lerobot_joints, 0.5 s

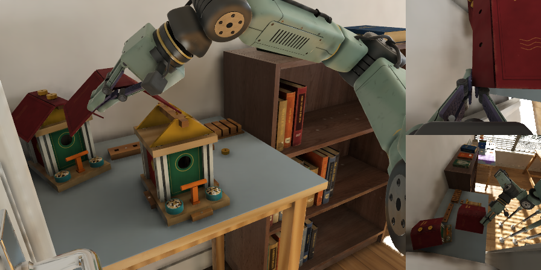R joints 42 101 -57 130 82 -65 113, 626 291 282, 50 66 -56, 0 -64 -76, 3. Torso joints 594. Base. Camera 111 356 432, 82 -40 -41, -45 -89 -4
{"j1.pos": 42.1, "j2.pos": 101.1, "j3.pos": -57.4, "j4.pos": 129.9, "j5.pos": 82.1, "j6.pos": -64.7, "j7.pos": 113.3, "grip.pos": 3, "t1.pos": 594.0, "forward.pos": 0.0, "left.pos": 0.0, "turn_left.pos": 0.0}

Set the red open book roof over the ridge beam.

{"j1.pos": 59.9, "j2.pos": 86.5, "j3.pos": -58.1, "j4.pos": 137.8, "j5.pos": 85.7, "j6.pos": -63.8, "j7.pos": 96.8, "grip.pos": 0, "t1.pos": 593.5, "forward.pos": 0.1, "left.pos": 0.0, "turn_left.pos": 0.0}
